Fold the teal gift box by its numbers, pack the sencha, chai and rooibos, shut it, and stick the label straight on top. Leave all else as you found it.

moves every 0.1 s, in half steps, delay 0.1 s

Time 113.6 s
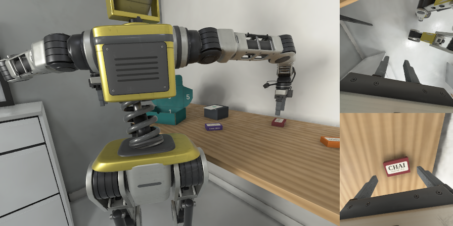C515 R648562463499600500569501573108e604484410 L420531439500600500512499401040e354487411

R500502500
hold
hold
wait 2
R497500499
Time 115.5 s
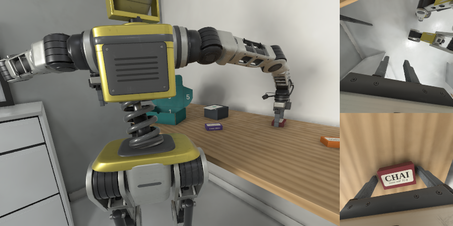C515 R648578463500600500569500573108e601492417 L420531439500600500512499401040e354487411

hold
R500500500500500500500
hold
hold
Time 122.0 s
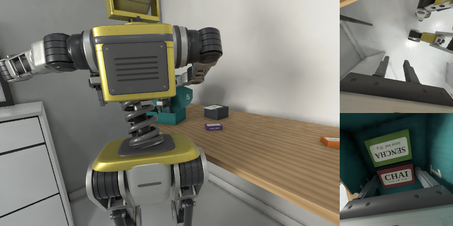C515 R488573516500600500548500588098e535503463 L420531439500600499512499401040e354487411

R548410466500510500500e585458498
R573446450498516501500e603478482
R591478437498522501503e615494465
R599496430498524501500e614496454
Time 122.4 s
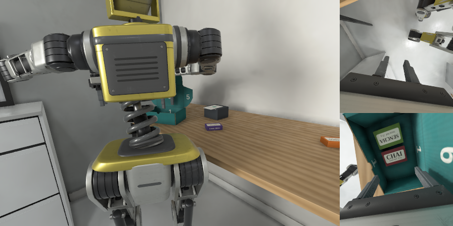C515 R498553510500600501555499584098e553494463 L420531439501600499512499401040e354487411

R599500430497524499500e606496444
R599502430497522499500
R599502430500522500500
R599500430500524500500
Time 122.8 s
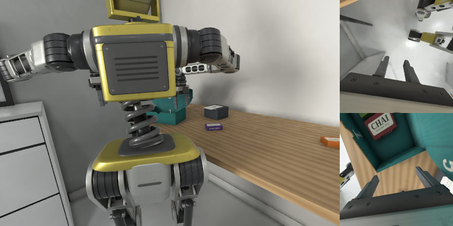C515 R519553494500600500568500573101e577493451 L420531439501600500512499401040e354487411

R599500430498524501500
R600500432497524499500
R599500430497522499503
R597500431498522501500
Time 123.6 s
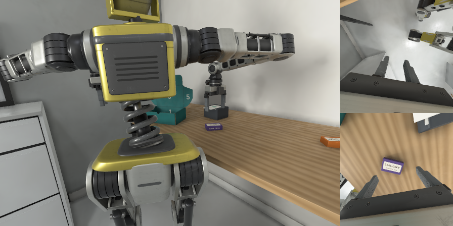C515 R563552464500600500590500544104e605481407 L420531439500600499512499401040e354487411

R598498433497522499500e504462399
R598498433498522501500
R598500433500522500503
R599500430499524498500
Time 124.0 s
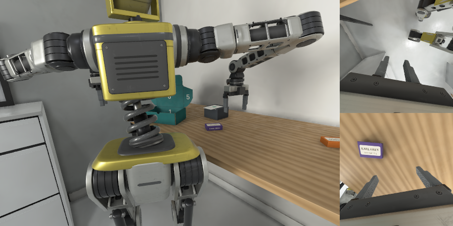C515 R585552449499600500596501528104e606472384 L420531439500600500512499401040e354486411

R598498433499524498500
R598500433500522500500e478480441
R598500433500522500504e479490448
R598498433499524498500e482496457
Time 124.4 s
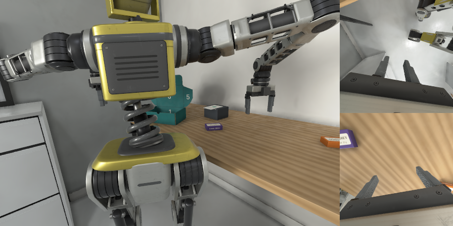C515 R606552434500600500599500511104e601465369 L420531439500600499512499401040e354487411

R598498433499524498500
R598500433500522500500
R598500433500522500500
R598498433500522500500
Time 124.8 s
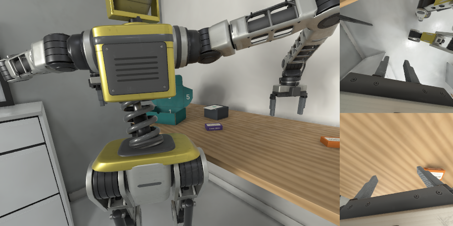C515 R628552418500600500600500493108e598465361 L420531439500600499512499401040e354487411

R598500433499522498500
R597502431499524498500
R593510436499522498500
R570538452499516498500
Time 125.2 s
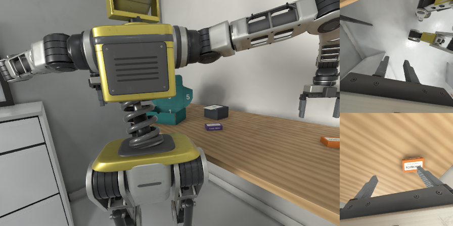C515 R650552403499600500597501476108e599468361 L420531439500600500512499401040e354487411

R543564471499510498500
R524552485
R511524494499502498500
hold
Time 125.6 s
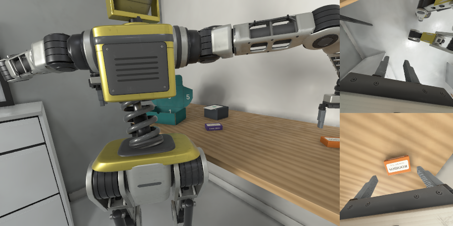C515 R661562396500600500595500468108e602477367 L420531439500600499512499401040e354487411

hold
R500500500500500500500
hold
R500506500
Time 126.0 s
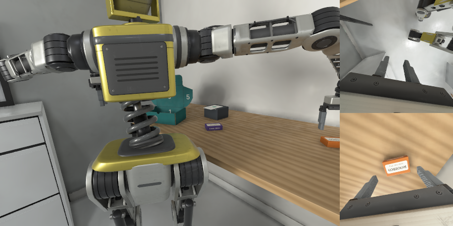C515 R661563395500600500594500467108e602477367 L420531439500600500512499401040e354487411

R503534501
R504560503
R504560503
R501546502
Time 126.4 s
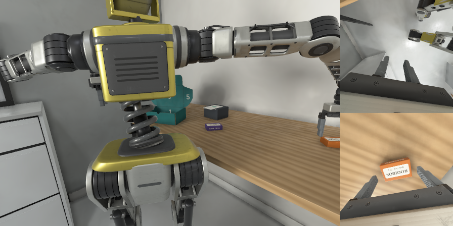C515 R662571396500600500594500467108e603481370 L420531439500600500512499401040e354487411

R500530500
R500520500
hold
hold
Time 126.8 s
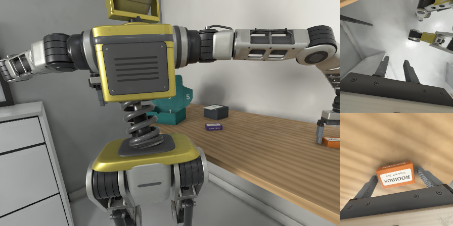C515 R662578396500600500594500467108e604486373 L420531439500600500512499401040e354487411

hold
R500500500500500500474
hold
hold
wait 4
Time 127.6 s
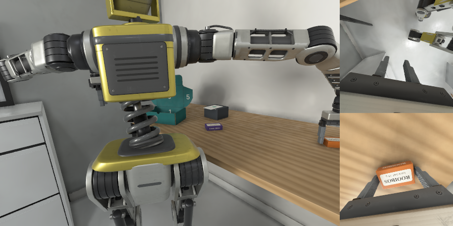C515 R662578396500600500594500467084e604487373 L420531439500600500512499401040e354487411

hold
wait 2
R499452498
R496402502
R486386507500496500500
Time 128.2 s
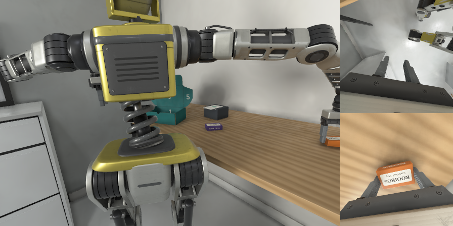C515 R662574396500600500594500467083e603484371 L420531439500600499512499401040e354487411

R470398520500492500500
R445428538500486500500
R420458553500480500500
R406484562501478502500
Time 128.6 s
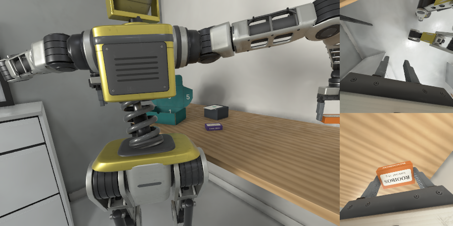C515 R655552400501600500596499473083e600470363 L420531439500600500512499401040e354487411

R405498565501476502500
R405502565501476502500e498490501
R404500566500476500500e502492508
R404500566500476500500e507494517
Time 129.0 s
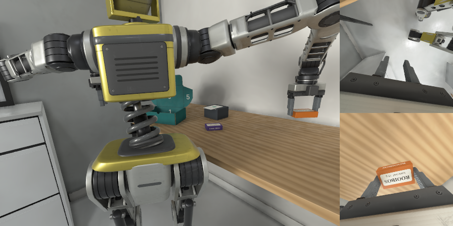C515 R634550414500600500600500491083e598464360 L420531439500600499512499401040e354487411

R405502563499476503500e511498526
R405502563499476503500e515506533
R405502565500476500500e518512538
R405500565500476500500
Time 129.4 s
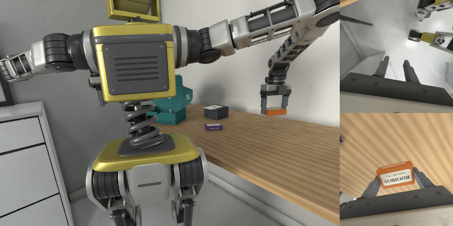C515 R613551429500600500600500509083e600464366 L420531439500600500512500401040e354487411

R405500565501476502500
R405502565501478502500
R405502563500478500500
R405500563500476500500
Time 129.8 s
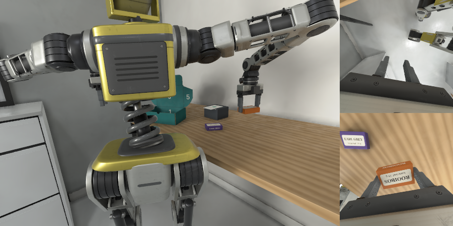C515 R592551443500600500596500527083e604468378 L420531439500600500512500401040e354487411

R405500565501476502500
R405502565501476502500
R405502565500476500500
R405500565500476500500
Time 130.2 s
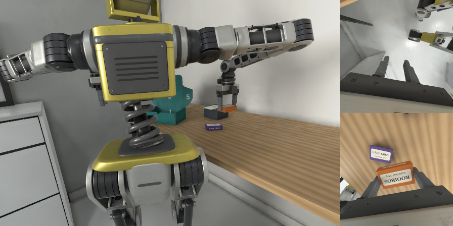C515 R571551458500600500590500544083e606477398 L420531439500600500512500401040e354487411

R405500565501476502500
R405500565501476502500
R403500564500476500500e451530605
R403502564500476500500e440526601
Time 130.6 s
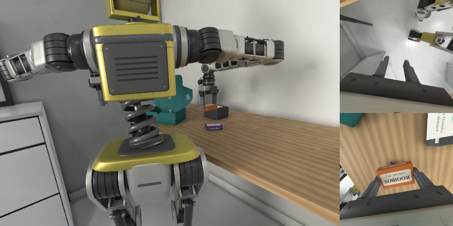C515 R550551472500600500580500560083e600487421 L420531439500600500512500401040e354487411

R405500565502476499500e432524594
R406502562500476500500
R405500565501476502500
R404500566501476502500
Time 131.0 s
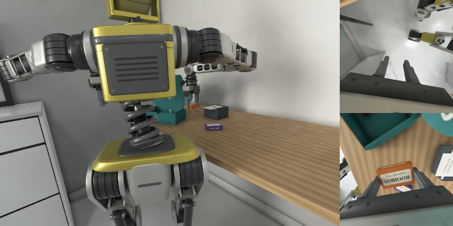C515 R529552487500600499568500574083e585493443 L420531439500600500512499401040e354487411

R405500563503478501500
R410500561502478499500
R420500555500480500500
R447500537501486502500
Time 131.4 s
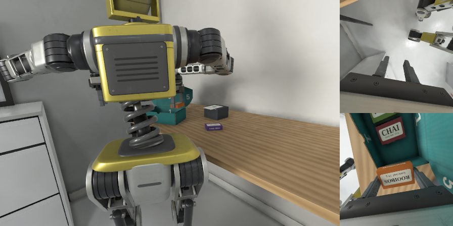C515 R508552501500600500554500584083e565495457 L420531439500600500512500401040e354487411

R477500517
R494500505
hold
hold
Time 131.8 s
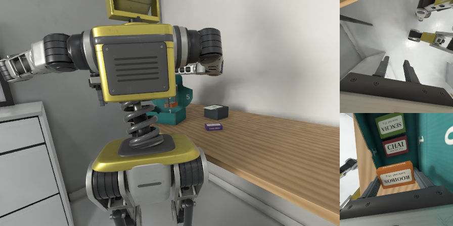C515 R501552506500600500548500588083e557495461 L420531439500600500512500401040e354487411

hold
R507526505
R513552511
R510572511e492522497
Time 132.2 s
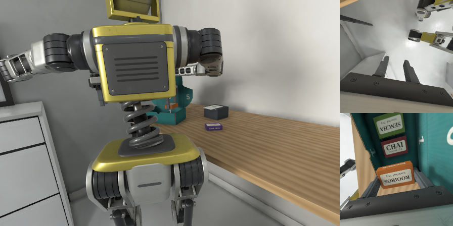C515 R501556507500600500548500587083e557496461 L420531439500600500512499401040e354487411

R506580508
R502574504
R500562500
R500542500
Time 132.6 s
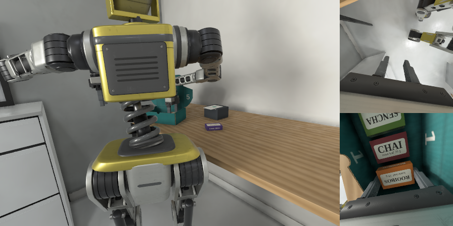C515 R502572508500600500548501588083e555502460 L420531439500600500512499401040e354487411

R500524500
R500510500
R500504500500500500515
hold
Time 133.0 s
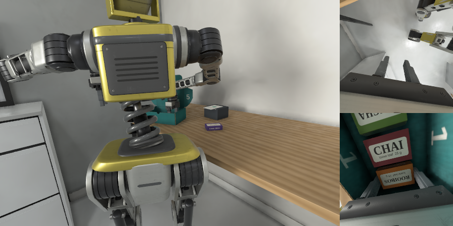C515 R503577508500600500548500588086e553505459 L420531439500600500512499401040e354487411

hold
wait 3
R500452500
R501406497500500500496
R505392484500496500500
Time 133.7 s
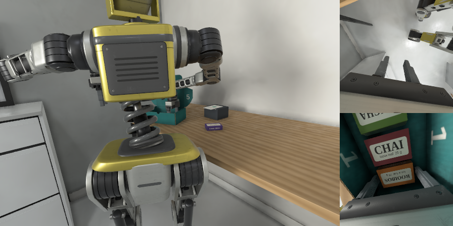C515 R503573508500600500548500588098e554504459 L420531439500600499512499401040e354487411

R511402465499490498485e541454497
R520420442500480500500e556458486
R525440419500474500476e564472476
R530456406500472500500
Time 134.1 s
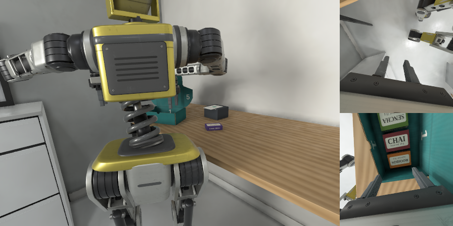C515 R505551501500600501541500591083e564494458 L420531439500600499512499401040e354487411

R531462400497470499489
R531464400497468499500
R531464400498468501489
R531464400498470501500
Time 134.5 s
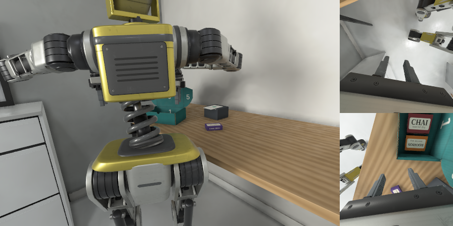C515 R511542480500600501520499598062e578491450 L420531439500600499512499401040e354487411

R531464400497470499489
R531464400499468498500
R528468406499470498500
R517480442497482499500
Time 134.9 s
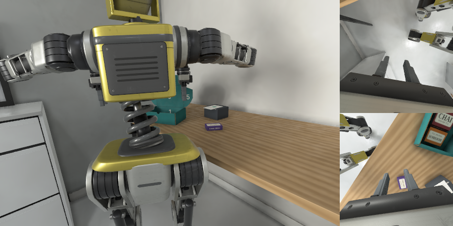C515 R518534458500600501496499600040e588487441 L420531439500600499512499401040e354487411

R505494479
hold
hold
R500500500 B499500501
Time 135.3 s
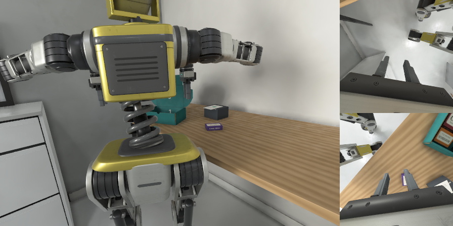C515 R521531450500600500488500599040e591486438 L420531439500600499512499401040e354487411

B490500511
B476499527
R498498496 B461499542
L499498494 B454498550
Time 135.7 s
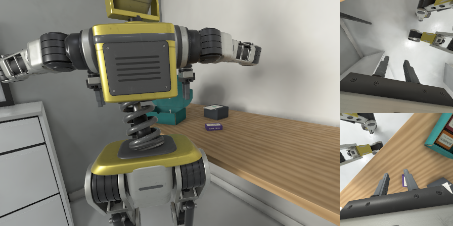C515 R518532448500600499485501599040e589486437 L418531433500600499516499401040e354487401

B456498548
B467499537
B484500519
B502500509
